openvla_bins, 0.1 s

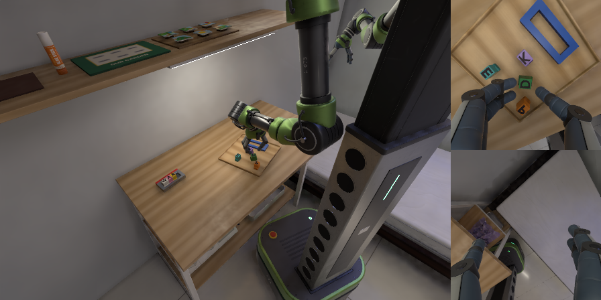R 666 -519 1334, 6 73 68, 99 -15 7, 126, tips 0 -75 146, 12 74 147, -12 74 147. L 134 -4 1050, 4 68 74, 98 -15 9, 29, tips 0 24 145, 12 -23 147, -12 -23 147. Base. Camera 757, -6 -76 -65

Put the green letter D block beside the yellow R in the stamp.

128 128 128 128 128 128 255 128 128 128 128 128 128 128 128 128 128 130 130 128 128 128 59 128 128 128 128 128 128 128 128 128 128 128 128
